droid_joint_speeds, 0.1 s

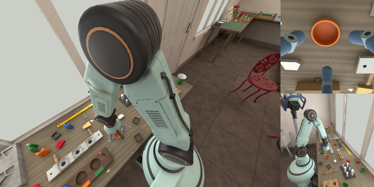R joints -23 17 140 -8 17 -28, 274 126 87, 1 0 -100, 52 86 1, 71, tips 0 -44 146, 37 21 146, -38 22 147. Torso joints 298. Base. Camera 23 155 725, 44 -45 -78, -72 -70 0

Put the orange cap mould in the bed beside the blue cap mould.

[0.06, 0.29, 0.02, -0.18, -0.31, 0.12, 0.50, 0.000, 0.000, 0.000, 0.000, 0.000, 0.000, 0.000, 0.000, 0.000, 0.000, 0.000, 0.000, 0.00]
